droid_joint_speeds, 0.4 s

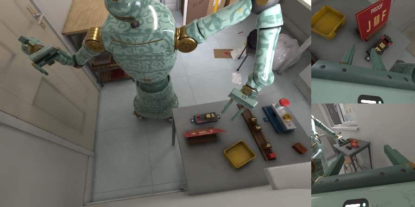R joints 6 47 68 129 -72 96 -60, 358 -344 299, 49 87 -7, 87 -49 6, 110. L joints 13 131 -49 114 -130 -45 60, 452 459 75, 57 -49 -66, -63 -77 3, 42. Torso joints 146. Base. Camera 784 205 732, -49 -14 -86, -11 99 -9

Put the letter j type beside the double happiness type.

[0.00, 0.00, 0.00, 0.00, 0.00, 0.00, 0.00, 0.00, 0.63, -0.15, -0.44, 0.08, 0.51, 0.97, -0.34, 0.62, 0.001, 0.000, 0.000, 0.000]
